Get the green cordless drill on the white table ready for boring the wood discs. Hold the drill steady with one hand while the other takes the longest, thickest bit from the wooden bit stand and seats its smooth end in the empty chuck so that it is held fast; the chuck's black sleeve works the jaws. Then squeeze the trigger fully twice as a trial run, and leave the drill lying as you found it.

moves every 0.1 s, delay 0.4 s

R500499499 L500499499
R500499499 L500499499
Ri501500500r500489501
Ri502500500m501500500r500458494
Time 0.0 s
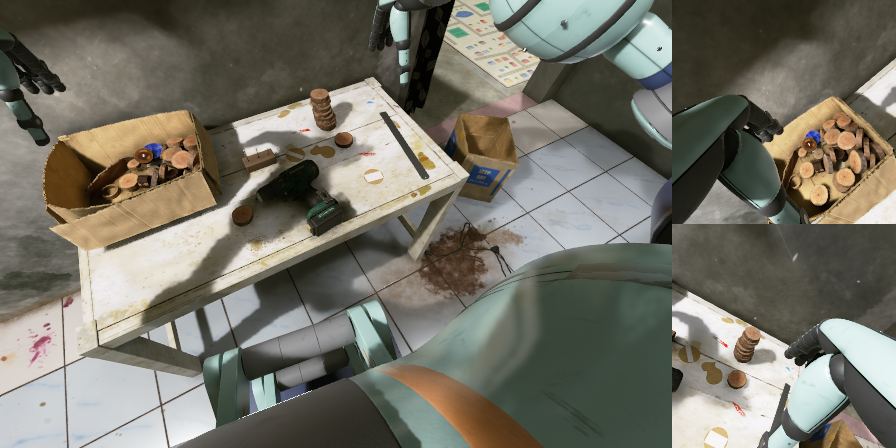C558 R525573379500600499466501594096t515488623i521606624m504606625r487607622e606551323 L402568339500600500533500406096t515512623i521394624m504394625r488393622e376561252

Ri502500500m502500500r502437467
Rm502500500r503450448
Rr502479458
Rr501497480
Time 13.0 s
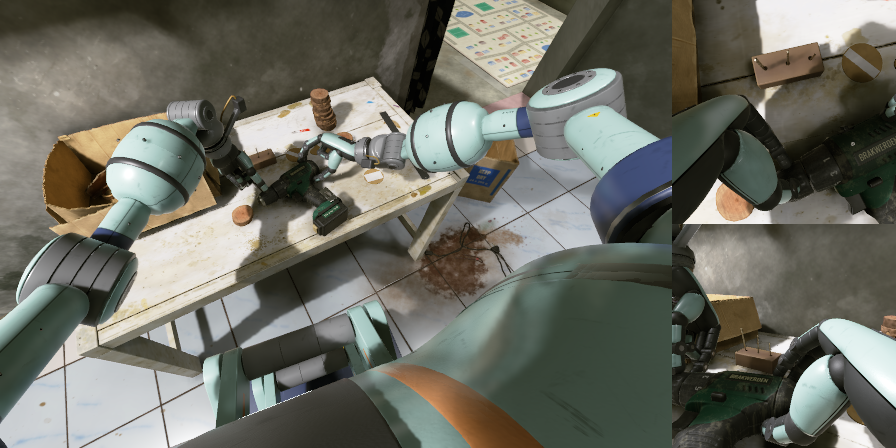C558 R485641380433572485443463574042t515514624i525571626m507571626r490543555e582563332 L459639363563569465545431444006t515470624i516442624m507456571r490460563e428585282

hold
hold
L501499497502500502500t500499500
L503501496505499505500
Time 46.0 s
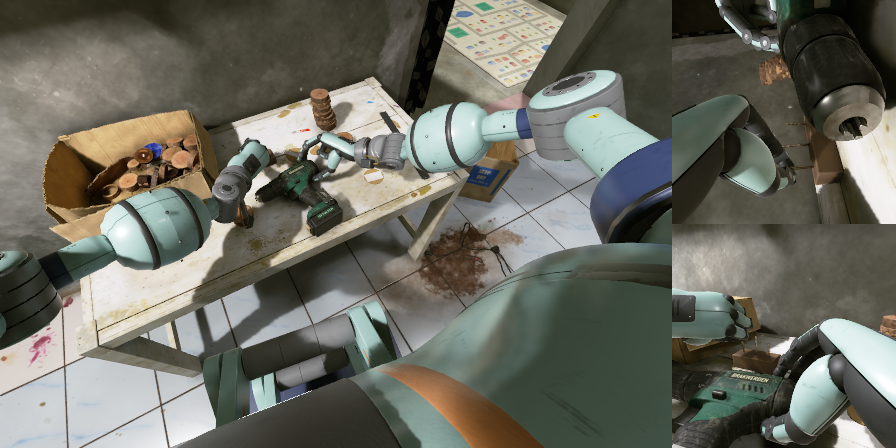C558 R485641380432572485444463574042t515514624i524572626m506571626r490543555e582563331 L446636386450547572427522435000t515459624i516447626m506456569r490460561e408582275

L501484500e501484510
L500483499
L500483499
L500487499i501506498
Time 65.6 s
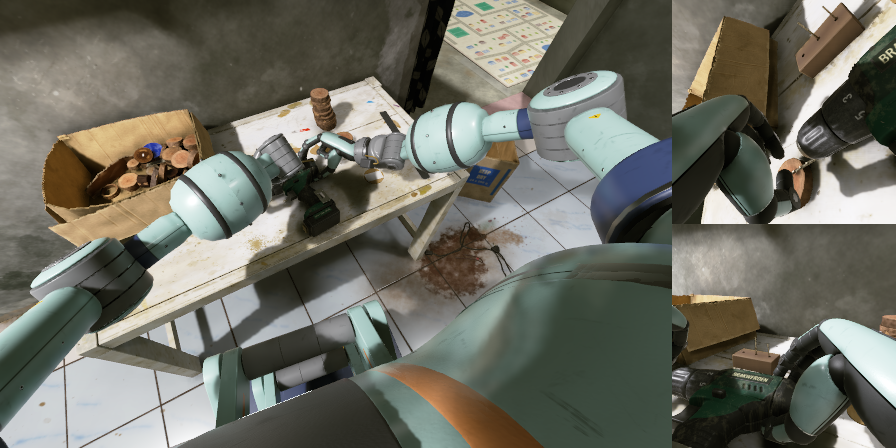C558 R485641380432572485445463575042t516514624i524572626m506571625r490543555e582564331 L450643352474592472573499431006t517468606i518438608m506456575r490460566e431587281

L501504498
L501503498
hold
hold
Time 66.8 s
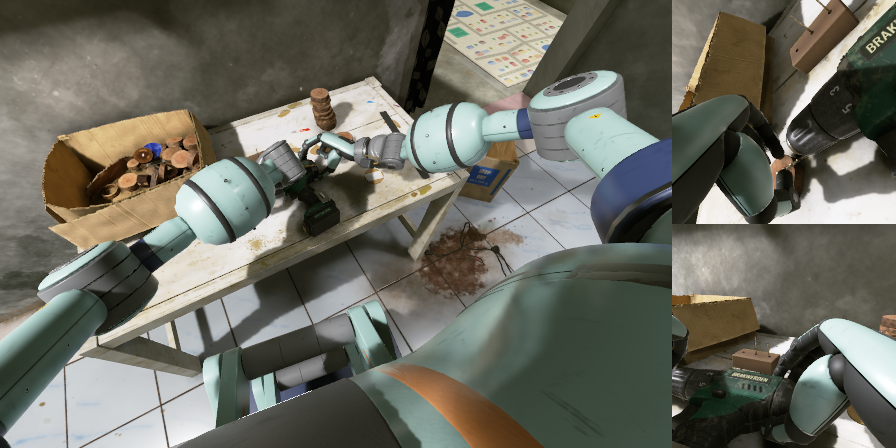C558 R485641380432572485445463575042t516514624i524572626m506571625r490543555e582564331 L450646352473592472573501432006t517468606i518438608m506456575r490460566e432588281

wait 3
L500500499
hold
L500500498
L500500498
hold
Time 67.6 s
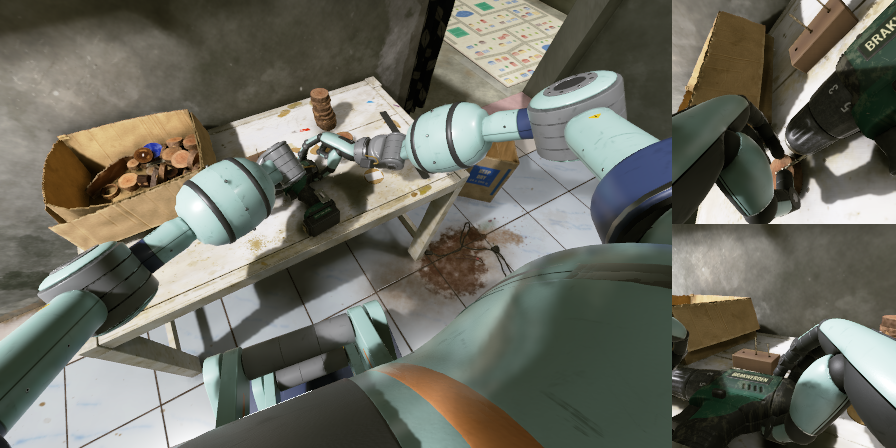C558 R485641380432572485445463575042t516514624i524572626m506571625r490543555e582564331 L450646352473592472573501432006t517468606i518438608m506456575r490460566e432588281

L500500499
hold
hold
hold
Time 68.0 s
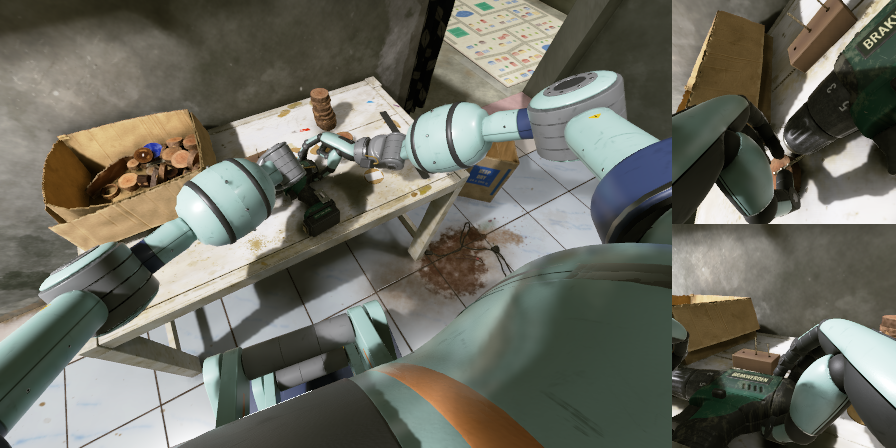C558 R485641380432572485445463575042t516514624i524572626m506571625r490543555e582564331 L450647352474592472573501432006t517468606i518438607m506456575r490460566e432588281

Lt500499501i500501501
Lt500496501i500504501
Lt500496500
L500500498i500505500
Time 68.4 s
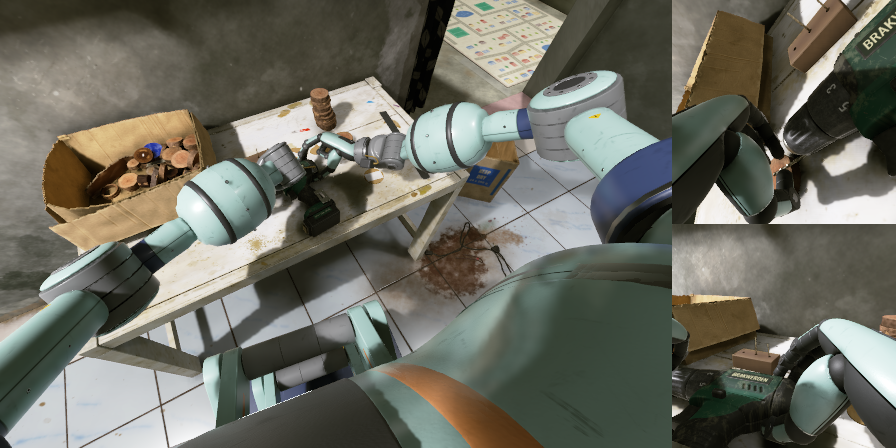C558 R485641380432572485445463575042t516514624i524572626m506571625r490543555e582564331 L450647352474592472573501432006t517468606i518438607m506456575r490460566e432588281

Lt500498500i500505500
L500499498i500505500
Lt500503500i500505500
L500499498t500502500i500502500
Lt500499499i500502499m500500499r500500499
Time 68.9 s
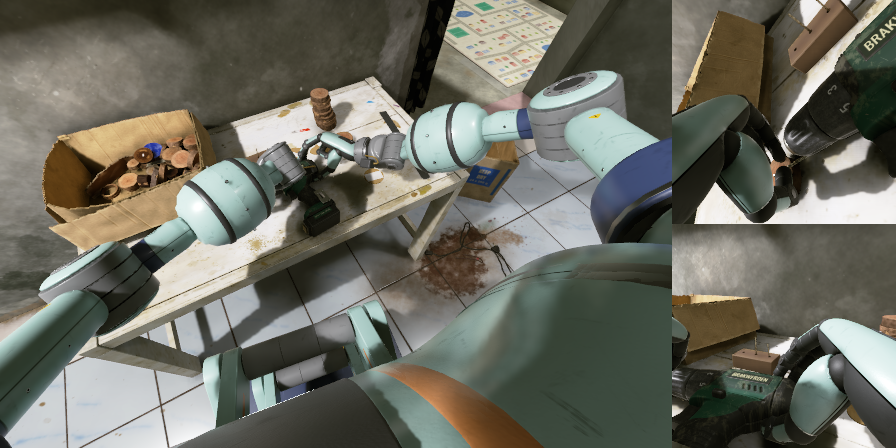C558 R485641380432572485445463575042t516514624i524572626m506571625r490543555e582564331 L450647352474592473573501432000t517464606i518442608m506457574r490460566e432588281

Lt501494498i501503498m500500497r500500497
Li501504498m500500497
L500499499m500500497r500500497
Lm500500497r500500497
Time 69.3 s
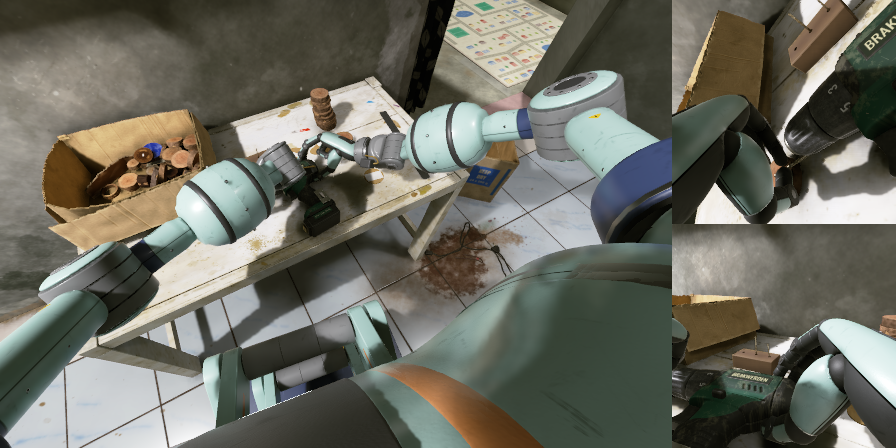C558 R485641380432572485445463575042t516514624i524572626m507571625r490543555e582564331 L450647352474592472573501432000t517465606i519447608m506457574r490460566e432588281

Lt500496498m500500497r500500497
Li500504498m500500497r500500497
Lm500500497r500499497
L500498498
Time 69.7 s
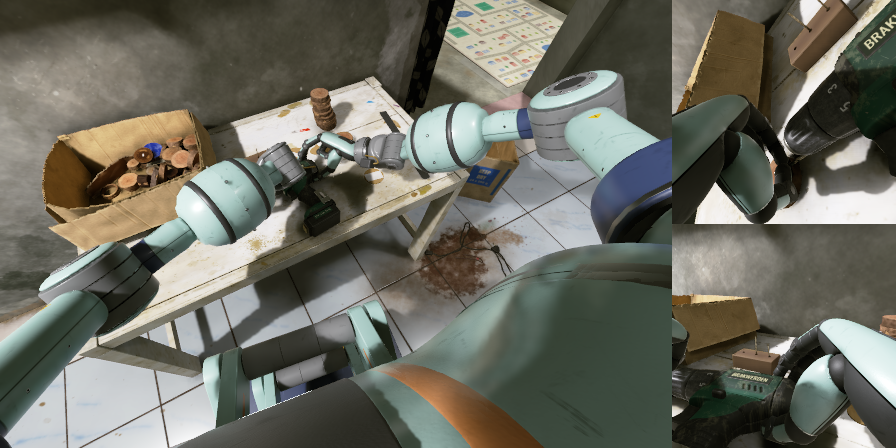C558 R485641380432572485445463575042t516514624i524572626m507571625r490543555e582563331 L450647352474592472573501432000t518462606i520448607m506457571r490460563e432588281

L499498497m500500497r500499497
L498497496
L496495495
L495494493i501504498m500499498r500499499
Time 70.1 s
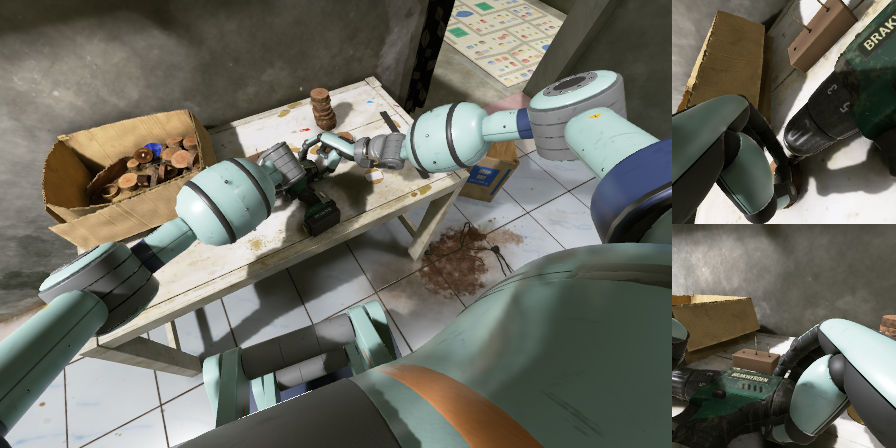C558 R485641380432572485445463575042t516514624i524572626m507571625r490543555e582564331 L450647352474592472573501432000t518462606i519448607m506456567r490459559e432588281

L494495492
L493496492500500498500
L494496494501499495500
L495496496503499492500
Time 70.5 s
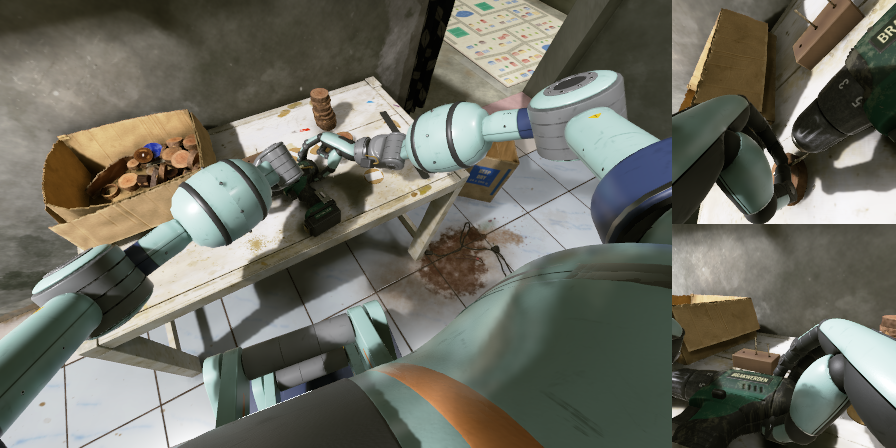C558 R485641380432572485444463575042t515514624i524572626m507571625r490543555e582563331 L448645350473592472573501432000t518462606i519448607m507456564r490458556e430589280

L496497497504499489500
L496498497504498488500
L496499497504498487500
L496499497504498487500
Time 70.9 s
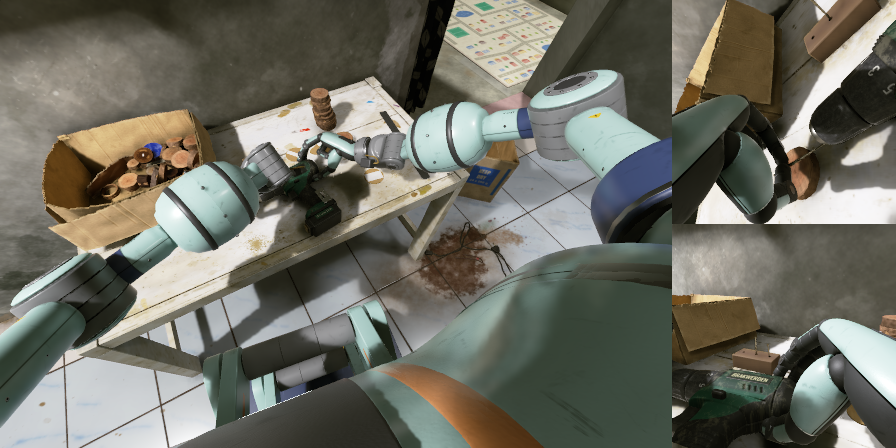C558 R485641380432572485444463575042t515514624i524572626m507571625r490543555e582563331 L446644348479594473574498432000t518462606i520448607m506455563r490457556e425590277

L497499497504498488500
L498498498503499491500
L498499499502499494500
hold
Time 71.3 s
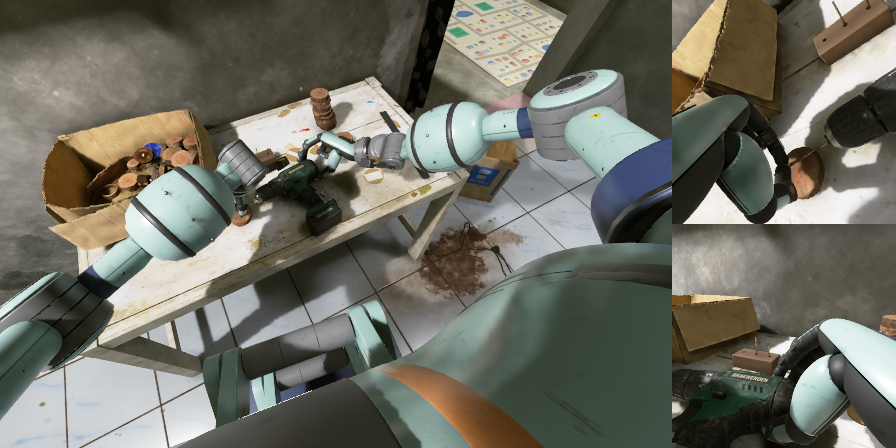C558 R485641380432572485444463574042t515514624i524572626m507571625r490543555e582563331 L445644347497598479574488434000t518462606i520448607m506455563r490457556e418592272

L500499499500500499500
hold
hold
L502499498501499500500
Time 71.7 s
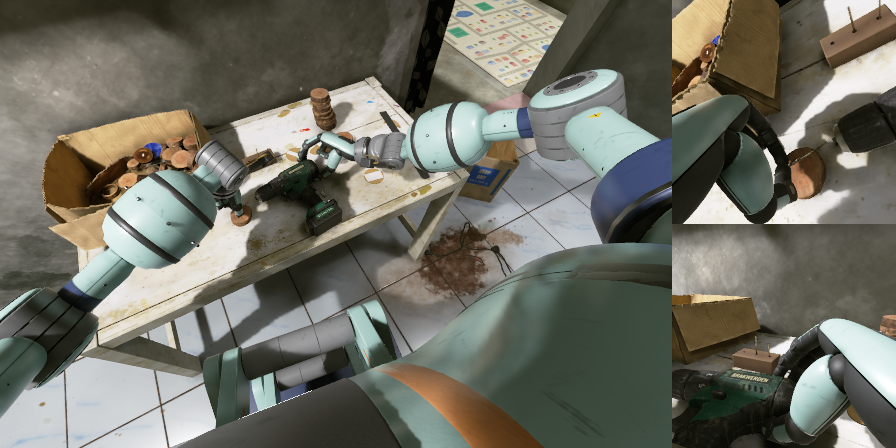C558 R485641380432572485444463574042t515514624i524572626m507571625r490543555e582563331 L444643347510598483573482435000t518462606i520448607m506455563r490457556e414594267

L503499497502498499500
L504499496502497499500
L504498497502497499500
L503498498
hold
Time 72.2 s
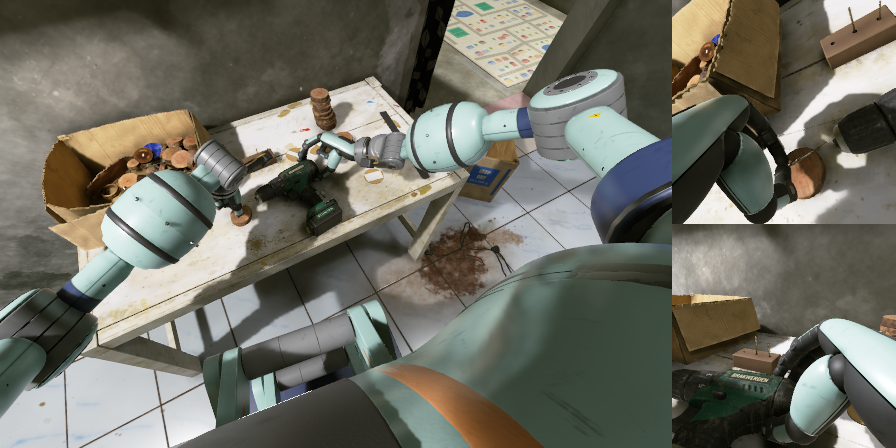C558 R485641380432572485444463574042t515514624i524572626m507571625r490543555e582563331 L445643347510598484574482435000t518462606i520448607m506455563r490457556e414594267

hold
L501499500
Rt500527494
L502499501
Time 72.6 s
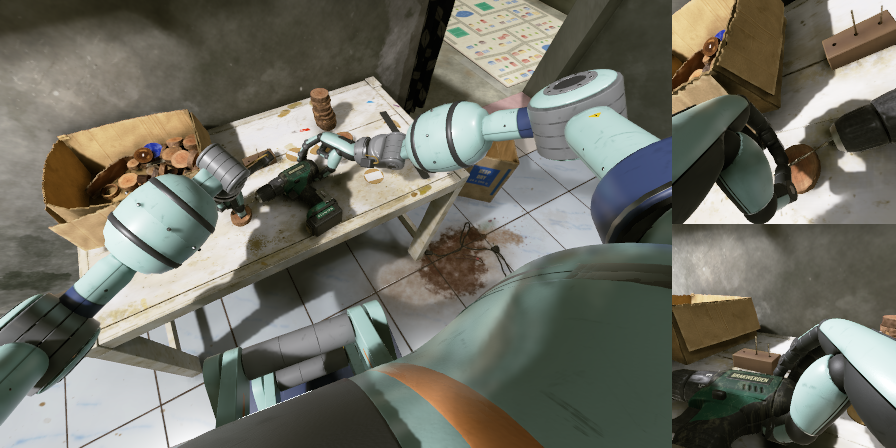C558 R485641380432572485444463574042t515514624i524572626m507571625r490543555e582563331 L446643346512598487576482437000t518462606i520448607m506455563r490457556e414595266

L502499501e503496507
L502499500
hold
hold
hold
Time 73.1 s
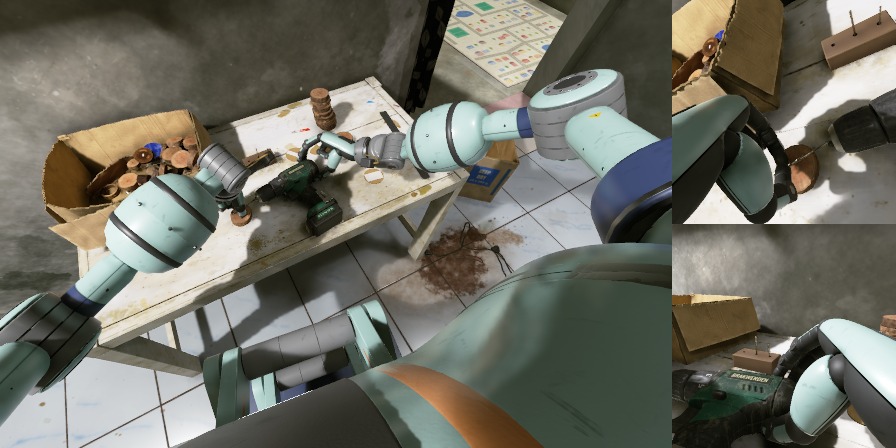C558 R485641380432572485444463574042t515514624i524572626m507571625r490543555e582563331 L446643347512598487576482437000t518462606i520448607m506455563r490457556e415595266

hold
L501499500
hold
L501499500
L501499499
L502499499501500501500
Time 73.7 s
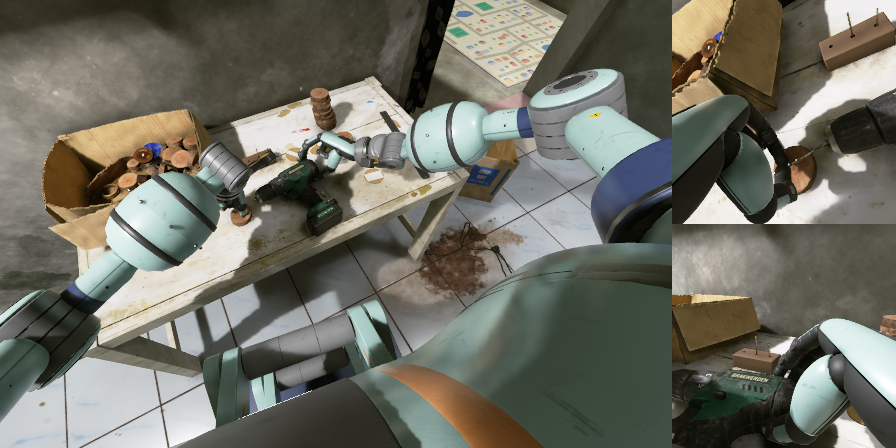C558 R485641380432572485444463574042t515514624i524572626m507571625r490543555e582563331 L447643347512598487576482437000t518462606i520448607m506455563r490457556e415595267

L502498498504500504500
L502498498507501508500
L501499498509501510500
L501499498508500509500
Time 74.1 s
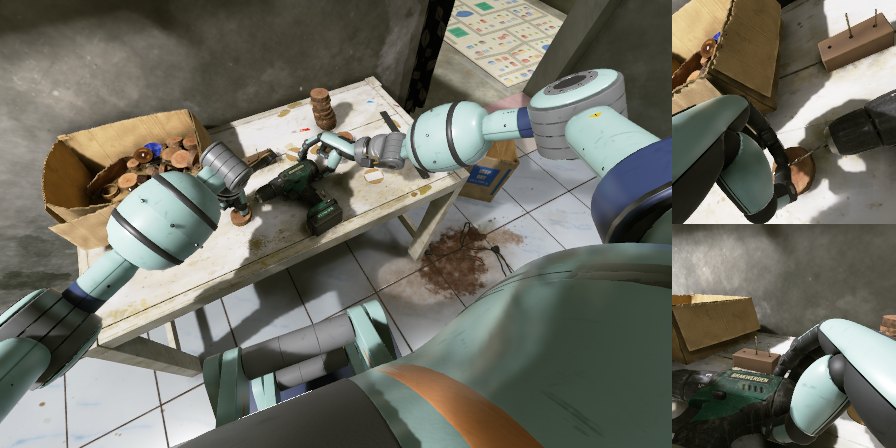C558 R485641380432572485444463574042t515514624i524572626m507571625r490543555e582563331 L447643347512598487576482437000t518462606i520448607m506455563r490457556e415595267

L501499499502500502500
L500499500495500494500
Rt501527494 L499499500491499490500
L500499500491499490500
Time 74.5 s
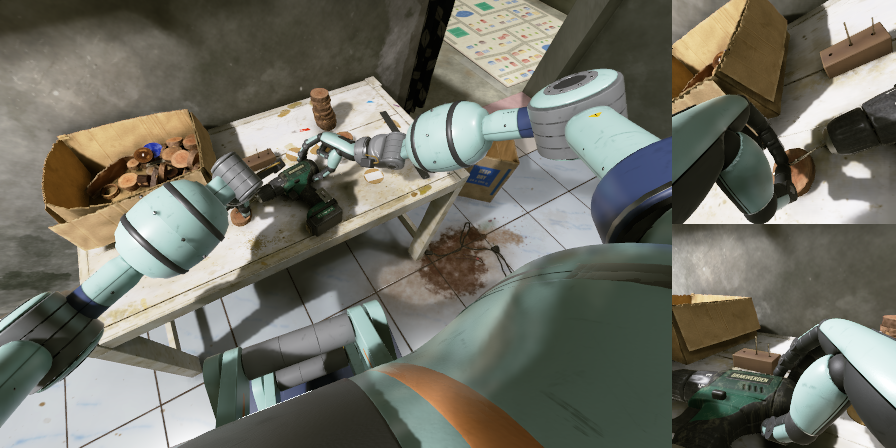C558 R485641380432572485444463574042t515514624i524572626m507571625r490543555e582563331 L447643348502600496576496435000t518462606i520448607m506455563r490457556e415596266

L501499500495500494500
hold
hold
L499499500502503500500
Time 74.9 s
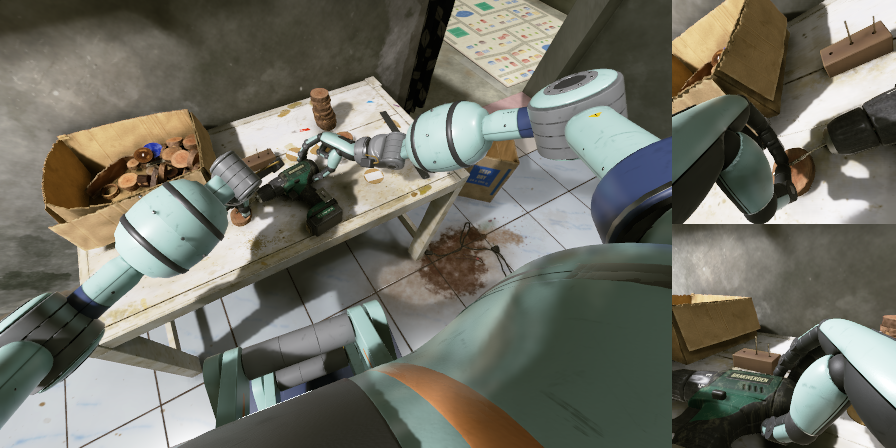C558 R485641380432572485444463574042t515514624i524572626m507571625r490543555e582563331 L448643347507599491576489436000t518462606i520449607m506455563r490457556e415595266

L498500501503507500500
L498501501504509501500
L498500502504509501500
L498500502503507500500
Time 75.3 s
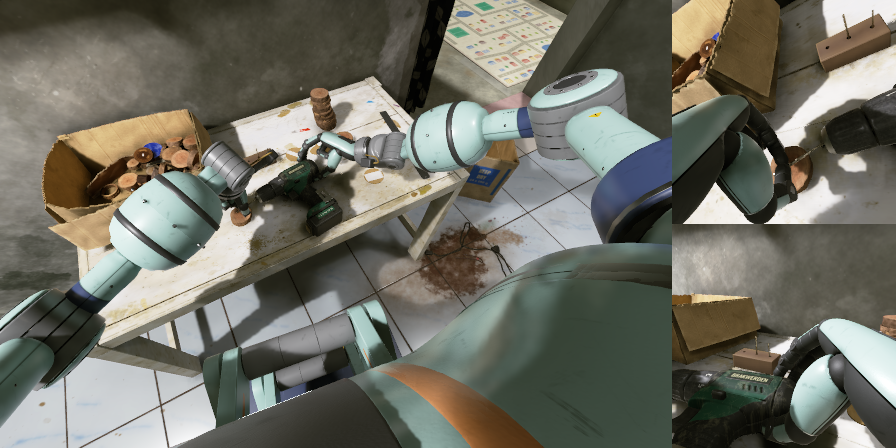C558 R485641380432572485444463574042t515514624i524572626m507571625r490543555e582563331 L448643348513598487576482437000t518462606i520448607m506455563r490457556e416595267

L499499502503506500500
L500499501
L501499501501502500500
Le502496506
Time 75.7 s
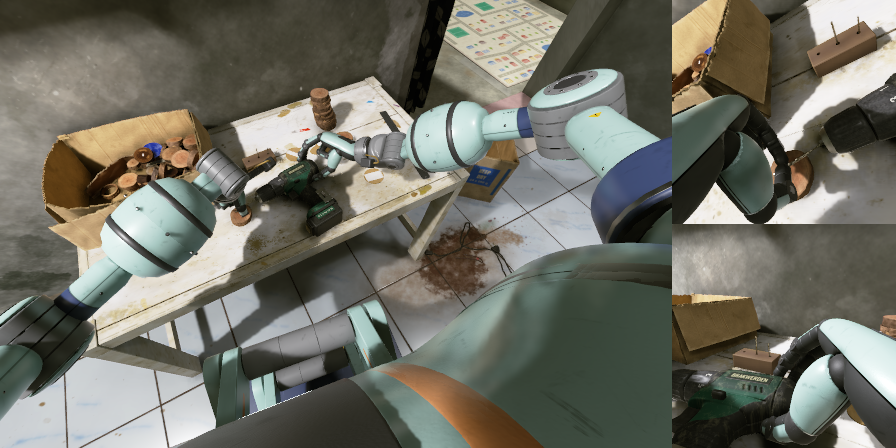C558 R485641380432572485444463574042t515514624i524572626m507571625r490543555e582563331 L447644349510599491568486428000t518462606i520448607m506455563r490457556e412595265

L501499500
hold
hold
Lt501495499i501505497
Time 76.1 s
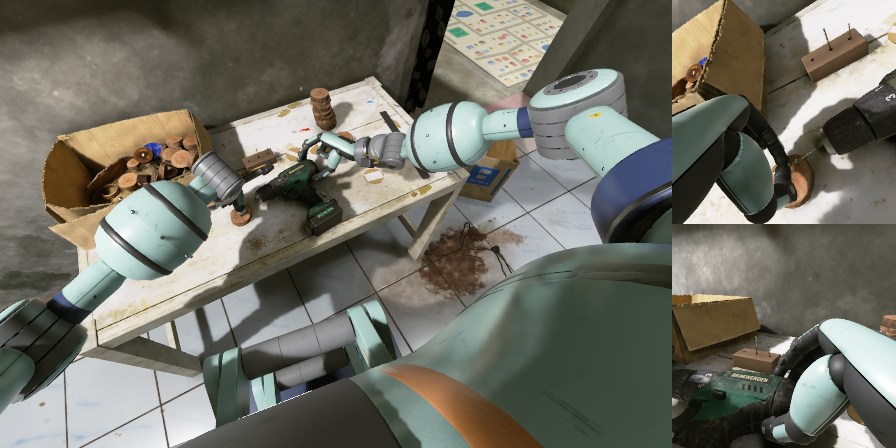C558 R485641380432572485444463574042t515514624i524572626m507571625r490543555e582563331 L447644350510599493563488423000t518462606i520449607m506455563r490457556e411595264

L501500499501500498500t501492497i501508495
L501501500502501497500
L502501500t501492496i501509494r500499500
Rt502527494m499486495 L503499500i499510493
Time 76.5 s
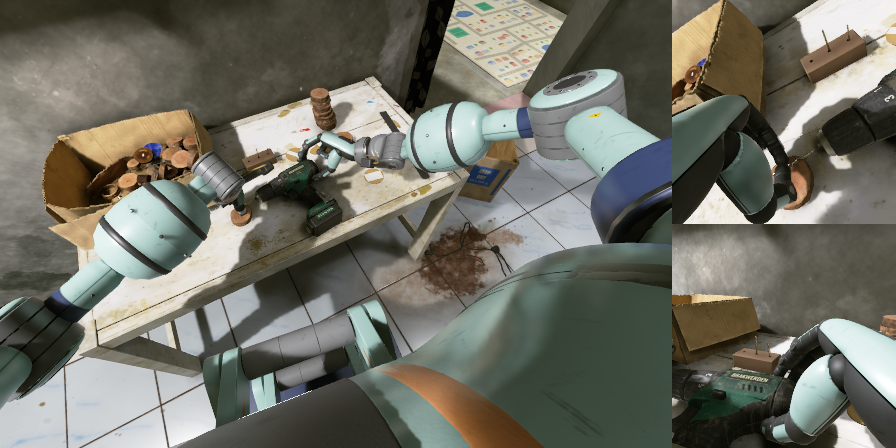C558 R485641380432572485444463574042t515514624i524572626m507571625r490543555e582563331 L447644350510599493563488423000t518462606i520448607m506455563r490457556e411594264

L503499501
L503499501
hold
hold
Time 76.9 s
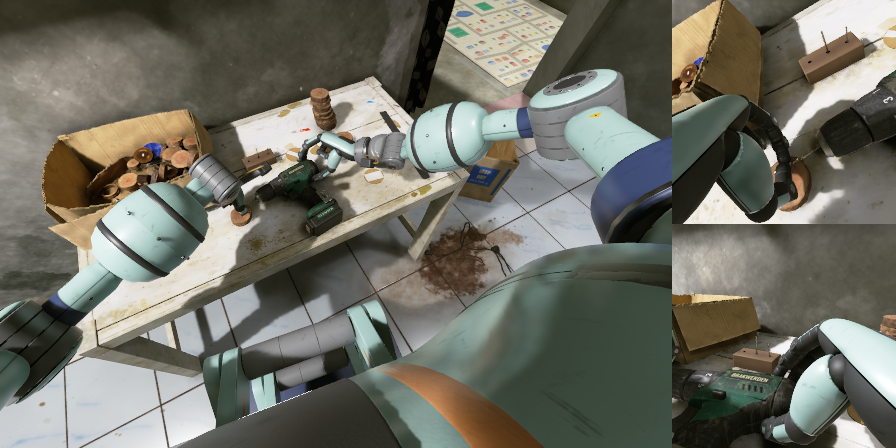C558 R485641380432572485444463574042t515514624i524572626m507571625r490543555e582563331 L447645351513599494562488422000t518461606i521448608m506455563r490457556e410595263

hold
L501499500t502492496
L502499501
L502498501
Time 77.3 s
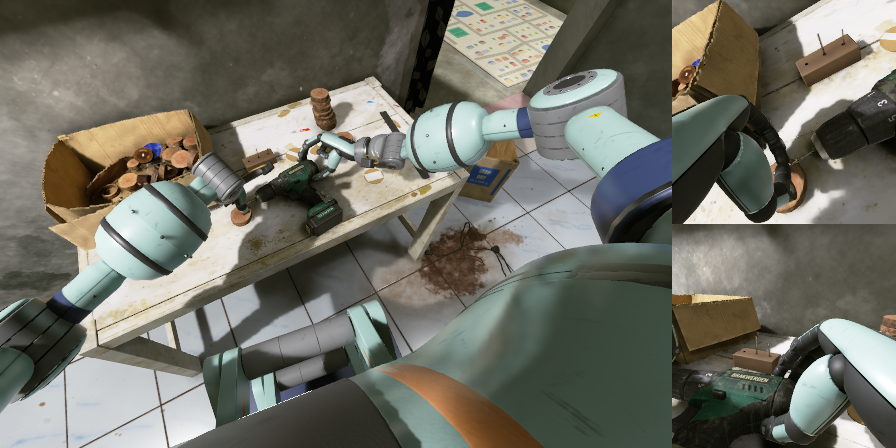C558 R485641380432572485444463574042t515514624i524572626m506571625r490543555e582563331 L448645351513599494562488422000t518461606i520448608m507455563r490457556e411595264

L503498501
L503499501
L503499501
L504498501
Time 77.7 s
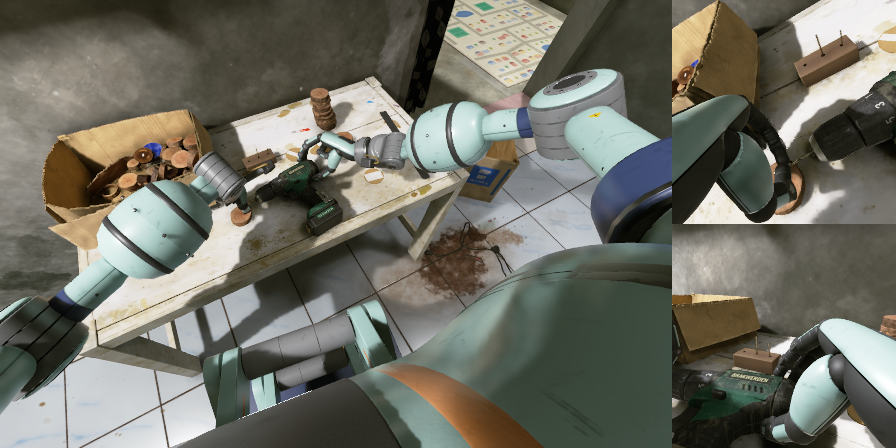C558 R485641380432572485444463574042t515514624i524572626m506571625r490543555e582563331 L449645352513599494562488422000t518461606i520448608m507455563r490457556e412595265

L504498501
L504498501
R500498498 L500499498
hold
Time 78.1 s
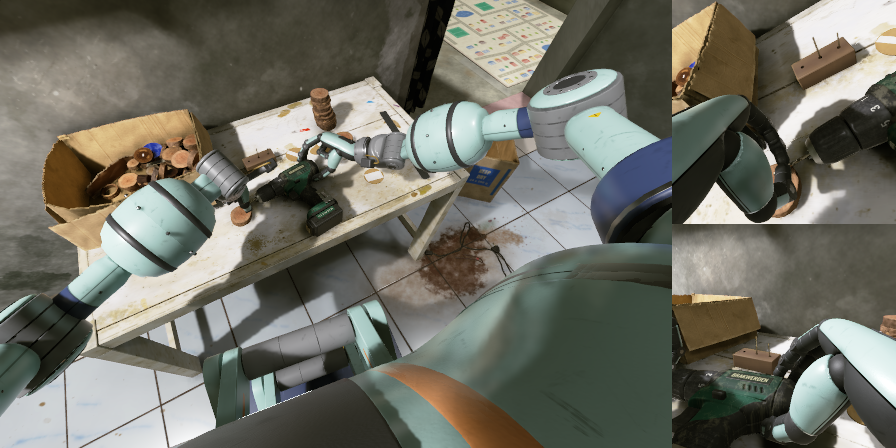C558 R485641380432572485444463574042t515514624i524572626m506571625r490543555e582563331 L449645353513599494562488422000t518461606i520448608m507455563r490457556e412595265

hold
hold
hold
hold
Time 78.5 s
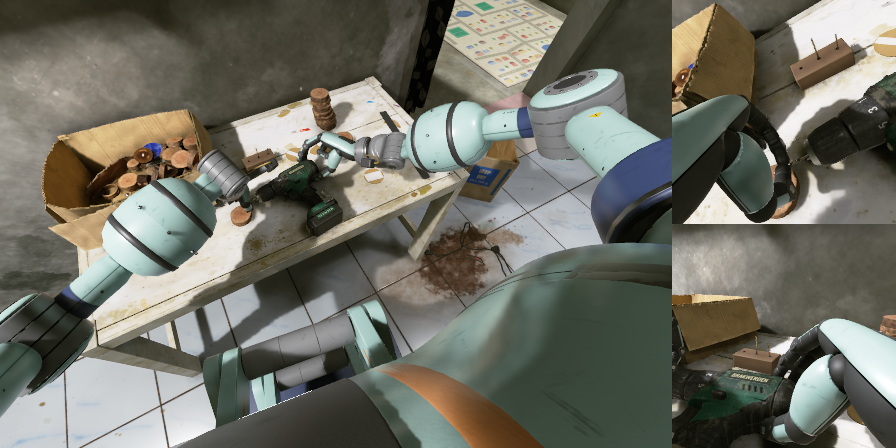C558 R485641380432572485444463574042t516514624i524572626m506571626r490543555e582563331 L450645353513599494562488422000t518461606i520448608m507455563r490457556e413595265

Lt503488493i502513489
Lt503486492i502515488
L500498499
L501498500i503515488
L502499501
L502499501
L503498501
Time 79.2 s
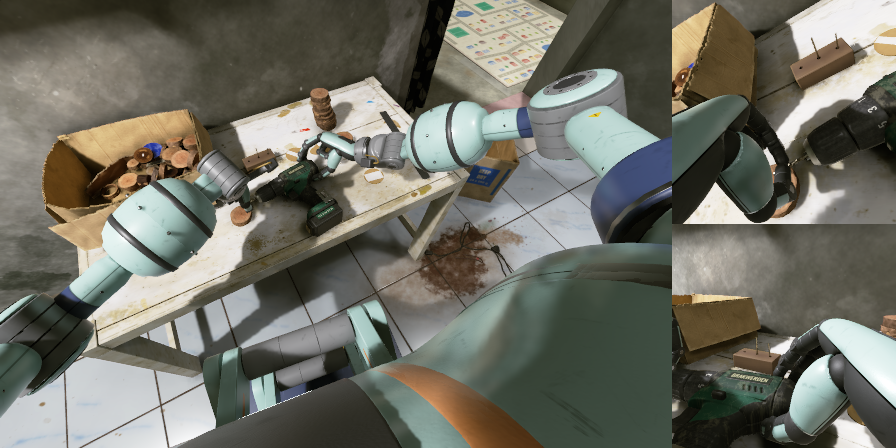C558 R485641380432572485444463574042t516514624i524572626m506571626r490543555e582563331 L450645353513599494562488422000t517461606i520448608m507455563r490457556e413595265

R500499498500500500500 L504498501
hold
hold
hold
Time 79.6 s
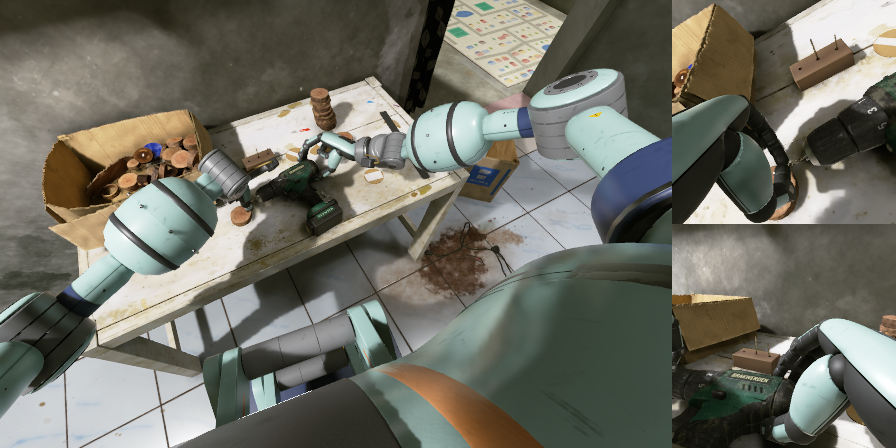C558 R485641380432572485444463574042t516514624i524572626m506571625r490543555e582563331 L450645353512599494562488422000t517461606i519448608m507455563r490457556e413595266

L503499500t504483489i504518485
L504499501t504482489i504518484
L504498501
L504498501
L505498501
L505498501
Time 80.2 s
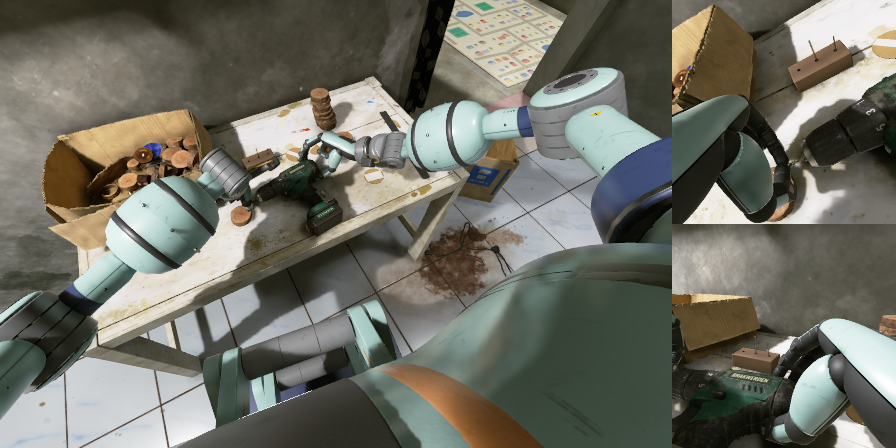C558 R485641380433572485444463574042t516514624i524572626m506570625r490543555e582563331 L450645354513599494562488423000t517461606i519448608m507455563r490457556e414595266

hold
hold
L503498499
Rt501528494m500488496 L502498498
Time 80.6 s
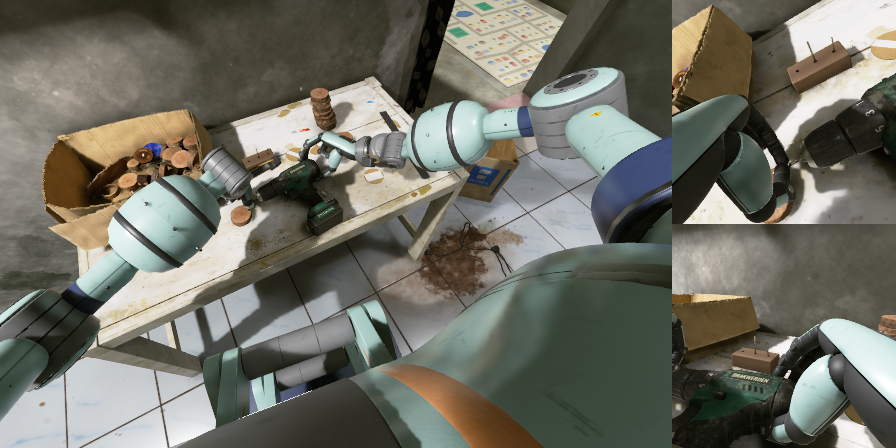C558 R486641381433572485444464574042t516514624i524571626m506570625r490543555e582563331 L451645354512599494562488423000t517461606i519448608m507455563r490457556e415594267

L501498498
L500498498t503486492i503515488
L500498498t501495498i501506497
Lt500501500i500499500
hold
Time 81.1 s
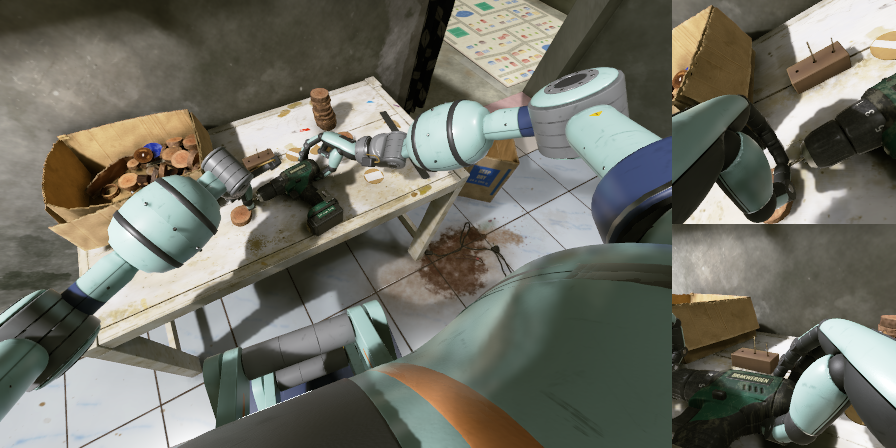C558 R486641381433572485444464574042t515514624i524571626m506570625r490543555e582563331 L451645354513599494562488422000t517460606i519448608m507455563r490457556e414595267

Lt500501500
Lt500501500i500498500
R500499497 Lt500503500i499497500
Lt500507500i499492500m500501503r500501503
Lt500510501i498490500m500501507r500502506
